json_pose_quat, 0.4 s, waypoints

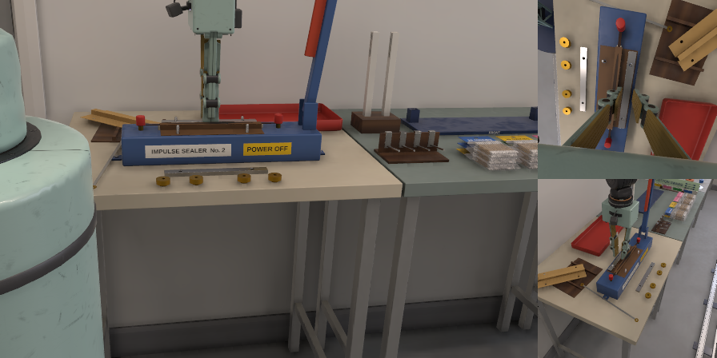R 684 -329 93, 0 0 -100, 100 1 0, 26. Base. Camera -530 -194 408, 91 -20 -36, -20 -98 4
{"arm": {"position": [0.684, -0.329, 0.093], "rotation": [0.000, -0.705, -0.709, -0.002], "gripper": 0.026}, "base": [0.000, 0.000, 0.000]}

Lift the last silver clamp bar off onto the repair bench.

{"arm": {"position": [0.682, -0.328, 0.084], "rotation": [-0.010, -0.705, -0.709, -0.010]}}
